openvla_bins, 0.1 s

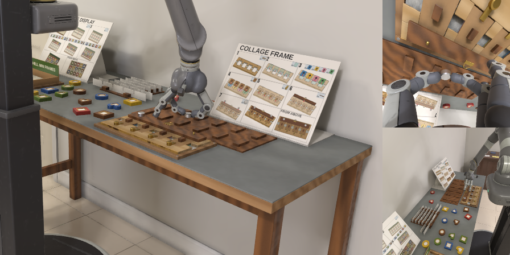R -11 -42 1610, -4 82 57, -94 -22 25, 20, tips 0 -24 158, 30 100 174, 0 19 160, -30 100 173. Base. Camera 539, 6 -95 -32

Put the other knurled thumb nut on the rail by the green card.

133 135 112 128 126 127 8 128 128 128 128 128 128 128 128 128 128 128 128 128 128 128
